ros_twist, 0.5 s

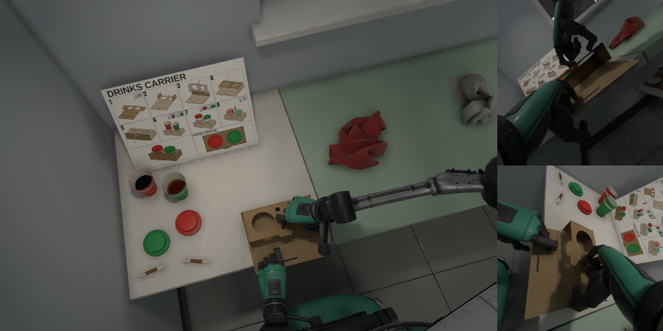R 418 60 63, -5 -8 -100, 53 84 -9, 30, tips 16 15 107, 16 77 107, 6 43 74, -10 40 66, -21 39 60. L 347 143 -17, 55 -12 -83, -81 17 -56, 30, tips 16 -16 107, 16 -78 108, 6 -43 74, -10 -40 66, -22 -39 60. Base. Camera 189 211 1035, 42 -6 -90, -25 -97 -5

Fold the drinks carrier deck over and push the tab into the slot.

right_twist: {linear: {x: 0.010, y: -0.001, z: -0.021}, angular: {x: 0.02, y: 0.01, z: 0.69}}
right_gripper: {position: 0.031}
right_thumb: {thumb_x: 0.000, thumb_y: 0.000, thumb_z: 0.000}
right_index: {index_x: -0.002, index_y: 0.003, index_z: 0.001}
right_middle: {middle_x: 0.000, middle_y: 0.000, middle_z: 0.000}
right_ring: {ring_x: 0.000, ring_y: 0.000, ring_z: 0.000}
right_little: {little_x: 0.000, little_y: 0.000, little_z: 0.000}
left_twist: {linear: {x: 0.000, y: 0.000, z: 0.000}, angular: {x: 0.00, y: 0.00, z: 0.00}}
left_gripper: {position: 0.029}
left_thumb: {thumb_x: 0.000, thumb_y: 0.000, thumb_z: 0.000}
left_index: {index_x: 0.000, index_y: 0.002, index_z: -0.002}
left_middle: {middle_x: -0.002, middle_y: -0.001, middle_z: 0.000}
left_ring: {ring_x: 0.000, ring_y: 0.000, ring_z: 0.000}
left_little: {little_x: 0.000, little_y: 0.000, little_z: 0.000}
cmd_vel: {linear: {x: 0.000, y: 0.000}, angular: {z: 0.000}}
